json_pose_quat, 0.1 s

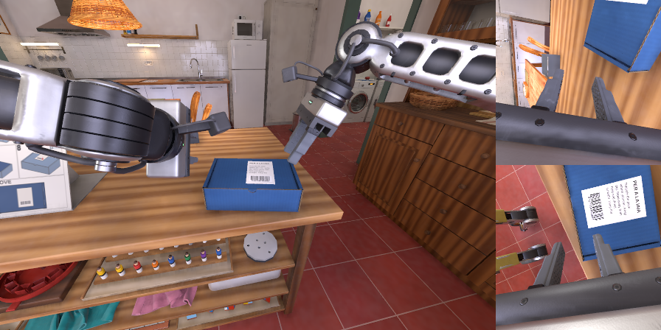R 482 -96 172, 2 41 -91, 100 -3 1, 40. L 468 118 191, 86 -3 -50, -50 2 -87, 40. Base. Head 0 30. Camera 130 0 344, 87 0 -50, 0 -100 0
{"right": {"position": [0.482, -0.096, 0.172], "rotation": [0.144, -0.701, -0.681, -0.152], "gripper": 0.040}, "left": {"position": [0.468, 0.118, 0.191], "rotation": [0.348, -0.603, 0.622, -0.358], "gripper": 0.040}, "base": [0.000, 0.000, 0.000], "head": [0.002, 0.524]}

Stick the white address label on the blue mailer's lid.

{"right": {"position": [0.449, -0.131, 0.183], "rotation": [0.145, -0.701, -0.682, -0.150]}, "left": {"rotation": [0.347, -0.603, 0.622, -0.357]}, "head": [0.004, 0.525]}
